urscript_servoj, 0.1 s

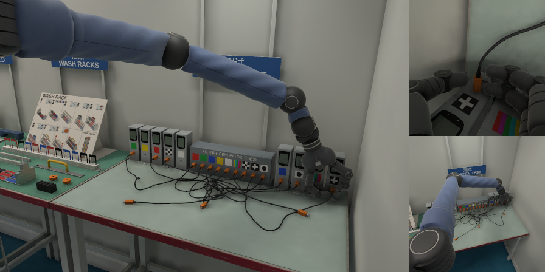R joints 83 38 113 73 41 -2 95, 318 -1159 39, -15 -45 -88, 40 78 -47, 24, tips 0 -24 158, 15 22 160, -15 22 160. Torso joints 767. Base. Camera -601 -590 543, 95 -12 -30, -12 -99 2
servoj([1.4460, 0.6632, 1.9785, 1.2733, 0.7242, -0.0351, 1.6517])
rq_move(216)
set_thumb([0.000, -0.024, 0.158])
set_index([0.015, 0.022, 0.160])
set_middle([-0.015, 0.022, 0.160])
set_torso([0.767])
set_base([0.000, 0.000, 0.0000])

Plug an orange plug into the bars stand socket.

servoj([1.4548, 0.6663, 1.9785, 1.2744, 0.7263, -0.0272, 1.6626])
rq_move(217)
set_middle([-0.015, 0.021, 0.160])
set_base([0.000, 0.000, 0.0006])
